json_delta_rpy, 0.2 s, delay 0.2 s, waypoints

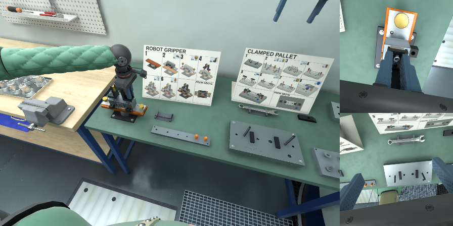R 860 -349 1329, 0 0 -100, 0 -100 0, 110. L 678 289 1016, 0 0 -100, -98 18 0, 13. Base. Head 8 49. Camera 142 12 1557, 64 10 -76, 15 -99 0

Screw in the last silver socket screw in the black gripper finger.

{"right": {"position": {"x": -0.1, "y": -0.8, "z": -0.4}}, "left": {"position": {"x": -0.6, "y": 0.1, "z": 0.4}, "rotation": {"roll": 0.0, "pitch": 0.1, "yaw": 49.5}}, "base": {"forward": 0.1, "left": 0.0, "turn_left": -0.1}, "head": {"pan": 0.0, "tilt": -0.1}}
